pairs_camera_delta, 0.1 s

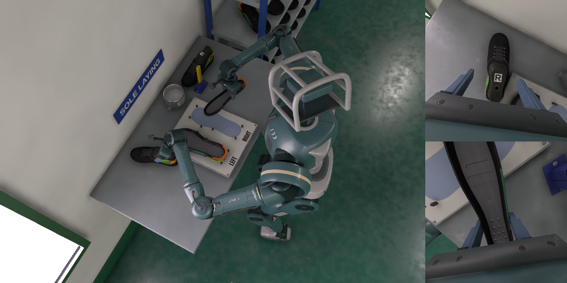R 80 -233 1915, 6 42 91, -66 -66 35, 52. L -228 38 1745, -42 27 87, 27 -88 40, 91. Base. Camera 1715, -6 -43 -90

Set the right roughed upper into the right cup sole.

R: position x=-1 y=+7 z=-6 rotation rx=+0.7 ry=+3.9 rz=+8.6 grip=-8 | L: position x=+0 y=+0 z=+0
